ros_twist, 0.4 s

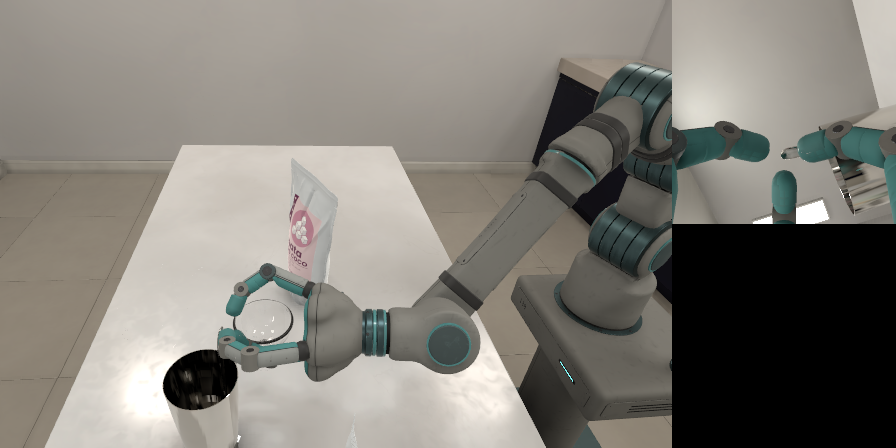R 766 215 208, 99 -16 -6, 8 76 -64, 28, tips 0 -24 161, 20 12 161, -20 12 161. Camera 687 632 647, -11 -83 -55, -99 10 5

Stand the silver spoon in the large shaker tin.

twist: {linear: {x: -0.133, y: 0.021, z: 0.122}, angular: {x: 0.00, y: 0.00, z: 0.00}}
gripper: {position: 0.071}
thumb: {thumb_x: 0.000, thumb_y: -0.027, thumb_z: 0.038}
index: {index_x: 0.021, index_y: 0.013, index_z: 0.035}
middle: {middle_x: -0.021, middle_y: 0.011, middle_z: 0.035}
